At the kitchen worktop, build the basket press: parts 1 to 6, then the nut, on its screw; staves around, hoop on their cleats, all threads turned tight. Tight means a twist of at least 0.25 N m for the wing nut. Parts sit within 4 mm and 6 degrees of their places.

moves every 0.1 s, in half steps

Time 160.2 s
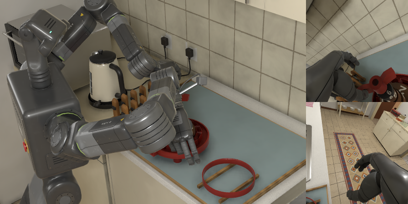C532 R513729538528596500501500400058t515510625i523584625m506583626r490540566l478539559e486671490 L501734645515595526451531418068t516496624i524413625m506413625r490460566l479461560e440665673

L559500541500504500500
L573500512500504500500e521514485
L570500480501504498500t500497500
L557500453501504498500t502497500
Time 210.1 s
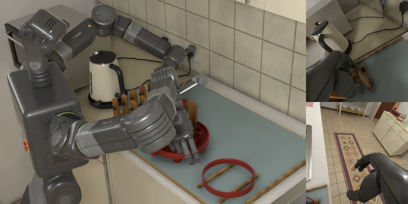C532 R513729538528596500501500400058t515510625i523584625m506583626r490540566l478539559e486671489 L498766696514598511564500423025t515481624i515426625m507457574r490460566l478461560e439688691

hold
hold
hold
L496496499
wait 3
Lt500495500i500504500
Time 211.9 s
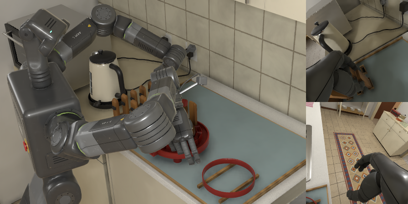C532 R513729538528596500501500400058t515510625i523584625m506583626r490540566l478539559e486671489 L497766696514598511564500423013t515473624i515433625m507457572r490460564l479461557e439688691

L498468499m500500497r500500497l501500497
L498446499m500500497r500500497
L497436497500502500500m500500497r500500497l500500498
L496434491500510500500
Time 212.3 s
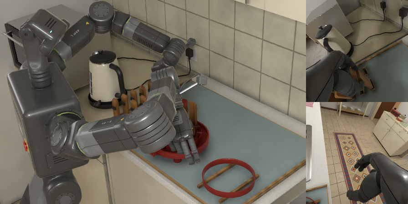C532 R513729538528596500501500400058t515510625i523584625m506583626r490540566l478539559e486671489 L498758695514598511563500423013t515472624i515432625m507457568r490460560l479461554e437684691

L494436478500522500500m500500497r500499497l500499498
L492448469500532500500
L492466462500538500500m500500497e477466500
L490482462500540500500m500499498r499499499l500499499
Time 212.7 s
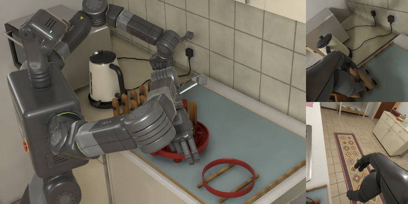C532 R513729538528596500501500400058t515510625i523584625m506583626r490540566l478539559e486671489 L497748690515598508547500412013t515472624i515432625m507457565r490459557l479460552e432677691

L490488460500540500500
L492490462500538500500
L492490462500538500500i502514497m500499499r500498499l500499499
L492492462500538500500
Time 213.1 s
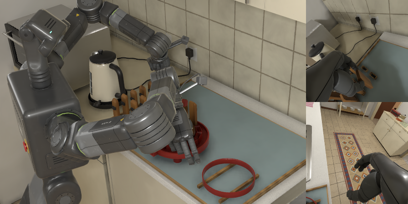C532 R513729538528596500501500400058t515510625i523584625m506583626r490540566l478539559e486671489 L496746682517599504522500402013t515472624i516432625m507455563r490458557l478459551e429674692

L492490460500540500500
L490490462500540500500
L490490460498540499500e482486505
L492490462498538499500
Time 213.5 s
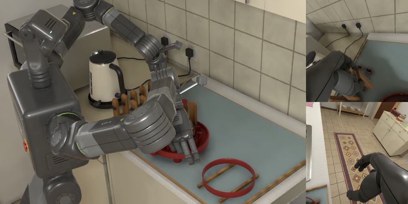C532 R513729538528596500501500400058t515510625i523584625m506583626r490540566l478539559e486671489 L494744673517599499494500400014t515472624i516433626m507455563r490457556l478458551e425672694

L492490462500538500500
L492492462500538500500
L492492460500540500500
L492490462500540500500
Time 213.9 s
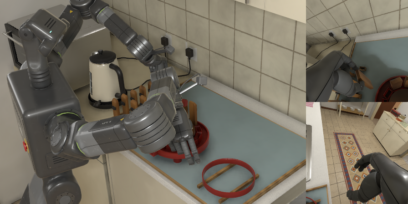C532 R513729538528596500501500400058t515510625i523584625m506583626r490540566l478539559e486671489 L493743666516599495468500405014t515472624i516433626m507455563r490457556l478458551e423671695

L492490460498540499500
L492490462498538499500e484494506
L492490462500538500500
L492494462500538500500
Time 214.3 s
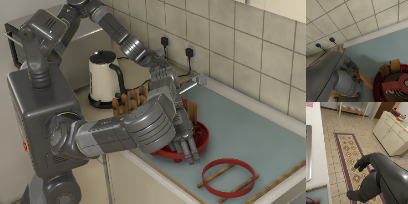C532 R513729538528596500501500400058t515510625i523584625m506583626r490540566l478539559e486671489 L492741658514599490443500418014t515472624i516433626m507455563r490457556l478458551e419670696

L492502460498538499500
L495512465498536499500
L495526474500530500500
L496528484500518500500
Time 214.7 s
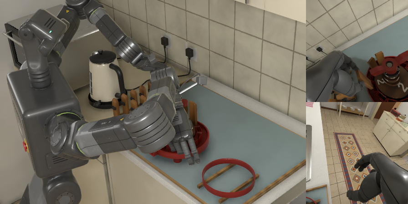C532 R513729538528596500501500400058t515510625i523584625m506583626r490540566l478539559e486671489 L491744650511599487425500434014t515472624i516433626m507455563r490457556l478458551e419673698

L496516493
hold
hold
L499506498503498497500
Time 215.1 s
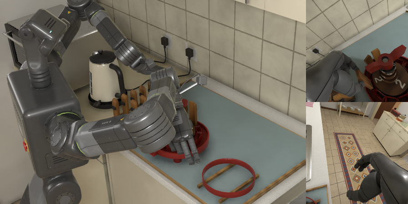C532 R513729538528596500501500400058t515510625i523584625m506583626r490540566l478539559e486671489 L491746649511599487423500436014t515472624i516433626m507455563r490457556l478458551e420674699

L499514496504498495500
L499524496503498497500e517504490
L499526498e514506494
L498528499e513510497
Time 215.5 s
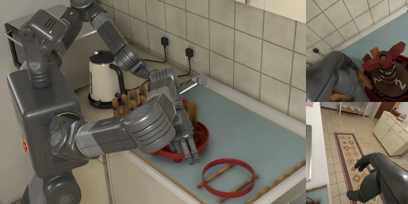C532 R513729538528596500501500400058t515510625i523584625m506583626r490540566l478539559e486671489 L492750649513599489424502435014t515472624i516433626m507455563r490457556l478458551e423675697

L498528501e512514501
L498530501
L498530501
L498520501
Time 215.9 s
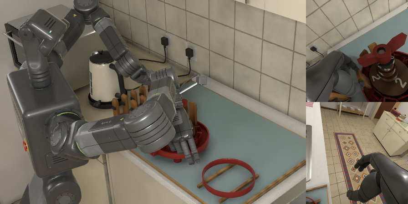C532 R513729538528596500501500400058t515510625i523584625m506583626r490540566l478539559e486671489 L492757649513599489424502435014t515472624i516433626m507455563r490457556l478458551e425678698

hold
hold
Lt502490498i501510497
Lt500497499i500504499
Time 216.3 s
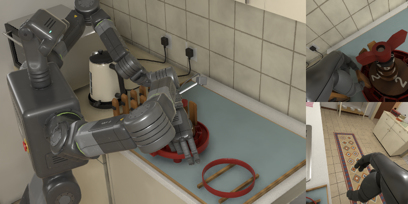C532 R513729538528596500501500400058t515510625i523584625m506583626r490540566l478539559e486671489 L491758649513599489424502435014t515473624i516433625m507455563r490457556l478458551e425679698

Lt500501500i500499500
Lt500501500i500499500
Lt500501500i500498500
Lt500502500i500498500
Lt500506500i500495500m500501502r500501501l500501501
Lm500501506r500502504
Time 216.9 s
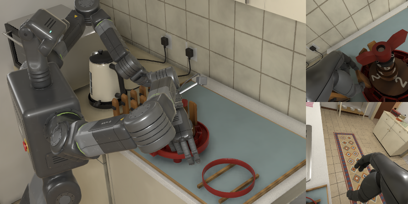C532 R513729538528596500501500400058t515510625i523584625m506583626r490540566l478539559e486671489 L491758649513599489424502435020t515477624i516429626m507455563r490457556l478458551e425679698

Ll501502505
Lm500500506r500501507l501501504
L498494501m499500506l501502504
L497476503r500500504l501502503
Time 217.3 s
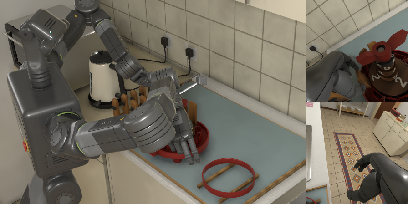C532 R513729538528596500501500400058t515510625i523584625m506583626r490540566l478539559e486671489 L491758649513599489424502435024t515480624i516426625m507456571r490460563l479461556e425679698

L496460513m500500503r500500502
L487464546r500500502l500500502
L479484583e418506548
L472502608
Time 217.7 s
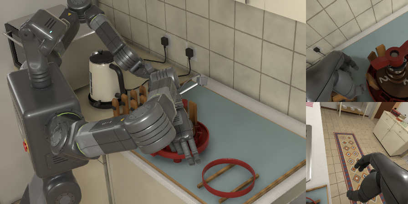C532 R513729537528596501501500400058t515510625i523584625m506583626r490540566l478539559e486671489 L490752657513599489424502435025t515480624i516426626m506456574r490460566l479462559e416677703

L472508617498502501500l500499501e394552562
L471512619e393564555
L471512621e394572545
L471512619500500500500
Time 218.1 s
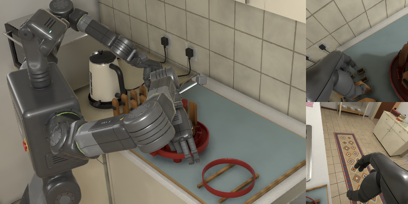C532 R513729538528596500501500400058t515510625i523584625m506583626r490540566l478539559e486671489 L484754680512598487423501436025t515480624i516426626m507456574r490460566l479461559e395689713

L473514613
L479528592499502502500
L484542566e460540508
L491548533
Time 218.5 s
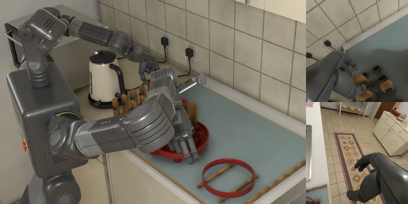C532 R513729538528596500501500400058t515510625i523584625m506583626r490540566l478539559e486671489 L479760699511598486423500437025t515480624i516426626m507456574r490460566l479461560e381698716

L496544513
L500526500
L501510498
hold
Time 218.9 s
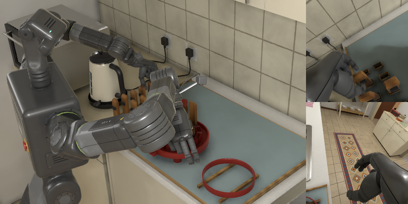C532 R513729538528596500501500400058t515510625i523584625m506583626r490540566l478539559e486671489 L479766701511598487423500436025t515480624i516426626m507456574r490460566l479461560e381701716

hold
hold
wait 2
L501498496
L503498497
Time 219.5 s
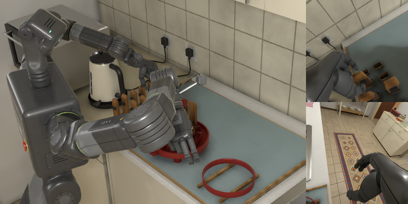C532 R513729538528596500501500400058t515510625i523584625m506583626r490540566l478539559e486671489 L479766701511598487423500437025t515480624i516426626m506456574r490460566l479461560e381701716

hold
L500498500
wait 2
Lt500495500i499505500
hold
